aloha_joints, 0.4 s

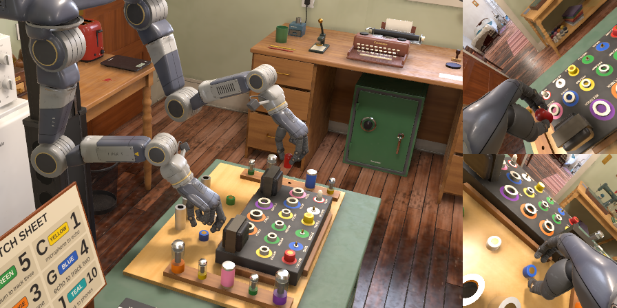R joints -4 -4 -5 103 -1 -63 1, 416 -141 898, 0 0 -100, 99 13 0, 39, tips 15 20 124, 24 73 126, 6 74 125, -10 40 66, -21 39 60. L joints -7 30 -3 85 0 -79 3, 557 121 1007, -1 0 -100, -99 12 1, 16, tips 15 -29 124, 24 -60 126, 6 -61 125, -10 -42 57, -22 -41 52. Torso joints 710. Base. Camera 894 -1287 1754, -30 83 -46, 93 37 6
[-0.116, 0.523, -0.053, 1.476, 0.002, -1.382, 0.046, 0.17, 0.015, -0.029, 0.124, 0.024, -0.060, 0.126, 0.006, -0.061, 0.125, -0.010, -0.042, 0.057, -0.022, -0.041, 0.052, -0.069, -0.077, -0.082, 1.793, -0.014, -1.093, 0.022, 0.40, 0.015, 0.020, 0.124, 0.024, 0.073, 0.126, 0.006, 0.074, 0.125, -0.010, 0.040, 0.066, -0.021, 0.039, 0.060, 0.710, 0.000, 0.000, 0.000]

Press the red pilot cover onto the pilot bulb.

[-0.106, 0.743, -0.044, 1.038, 0.019, -1.154, 0.022, 0.01, 0.016, -0.043, 0.120, 0.022, -0.052, 0.123, 0.005, -0.055, 0.122, -0.011, -0.042, 0.056, -0.021, -0.041, 0.052, -0.069, -0.078, -0.082, 1.794, -0.014, -1.093, 0.022, 0.40, 0.015, 0.020, 0.124, 0.024, 0.073, 0.126, 0.007, 0.074, 0.125, -0.010, 0.040, 0.065, -0.022, 0.039, 0.059, 0.710, 0.000, 0.000, 0.000]
